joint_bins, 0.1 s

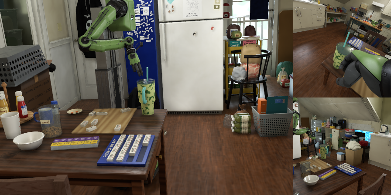R joints -38 45 139 -85 106, 282 -330 230, 19 17 -97, 38 -92 -9, 30, tips 15 25 124, 24 69 125, 6 69 126, -10 40 66. Torso joints 857. Base. Camera 1012 -2227 653, -33 90 -28, 94 33 -7

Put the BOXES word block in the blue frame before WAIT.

129 126 127 128 126 78 128 128 128 128 128 128 128 128 128 128 128 128 128 115 128 126
